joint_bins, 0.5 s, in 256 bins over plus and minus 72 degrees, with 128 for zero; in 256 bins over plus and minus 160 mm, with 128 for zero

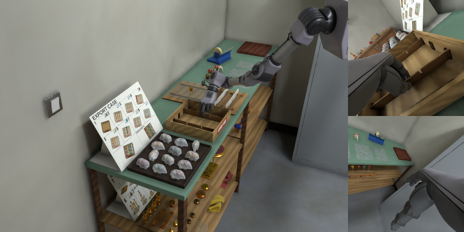R joints -47 140 122 8 -28 133, 507 -299 345, 0 0 -100, 100 0 0, 96, tips 15 -12 123, 26 105 124, 5 106 125, -16 106 122, -40 102 103. L joints 19 24 41 -14 -88 126, 331 615 36, -9 9 -99, 71 -69 -13, 4, tips 14 -37 124, 21 -57 126, 5 -56 125, -12 -43 56, -28 -40 51. Torso joints 670. Base. Camera -1355 1194 1081, 84 -20 -51, -23 -97 0

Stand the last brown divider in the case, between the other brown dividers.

128 128 128 128 128 128 255 128 128 128 128 128 128 128 128 128 128 128 128 128 128 128 116 130 163 127 113 114 36 129 129 129 129 127 128 128 127 128 128 130 136 128 129 135 128 128 128 128
